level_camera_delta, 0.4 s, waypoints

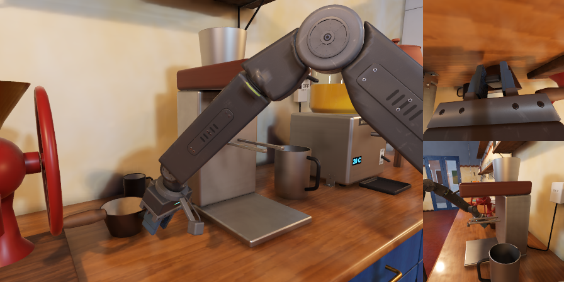R -129 284 577, -41 87 28, -57 0 -82, 24. Camera 333, 0 16 99, 100 1 0

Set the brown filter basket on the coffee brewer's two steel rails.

R544417495500513501476
